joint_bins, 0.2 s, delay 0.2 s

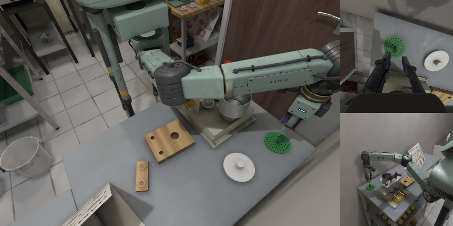R joints 19 110 -85 76 109 -100 42, 759 215 106, -1 0 -100, 31 -95 0, 28. Torso joints 595. Base. Camera 868 -249 609, -56 27 -78, 50 86 -6

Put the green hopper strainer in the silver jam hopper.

128 128 128 127 128 128 128 59 128 128 128 128
